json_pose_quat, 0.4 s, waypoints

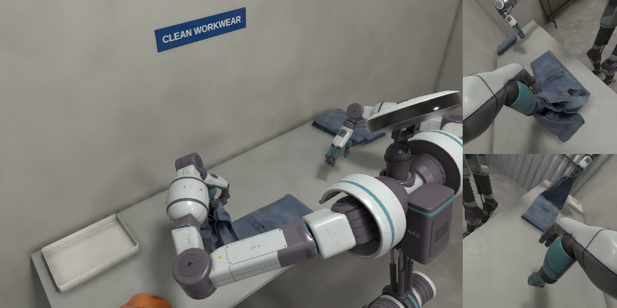R 570 -422 968, 0 1 -100, -2 100 1, 90, tips 21 3 153, 30 113 155, 6 113 154. L 587 326 1076, 0 12 -99, 0 99 12, 2, tips 23 -56 151, 30 -80 154, 6 -77 153. Base. Camera -425 934 2176, 67 -46 -58, -59 -80 -4
{"right": {"position": [0.570, -0.422, 0.968], "rotation": [0.002, -0.008, 1.000, 0.003], "gripper": 0.090, "thumb": [0.021, 0.003, 0.153], "index": [0.030, 0.113, 0.155], "middle": [0.006, 0.113, 0.154]}, "left": {"position": [0.587, 0.326, 1.076], "rotation": [0.002, 0.001, 0.998, 0.061], "gripper": 0.002, "thumb": [0.023, -0.056, 0.151], "index": [0.030, -0.080, 0.154], "middle": [0.006, -0.077, 0.153]}, "base": [0.000, 0.000, 0.000]}

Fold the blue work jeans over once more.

{"right": {"rotation": [0.002, -0.008, 1.000, 0.004]}, "left": {"position": [0.587, 0.259, 1.102], "rotation": [-0.001, 0.002, 0.993, 0.120], "gripper": 0.000, "thumb": [0.026, -0.085, 0.136], "index": [0.030, -0.058, 0.146], "middle": [0.006, -0.069, 0.149]}}
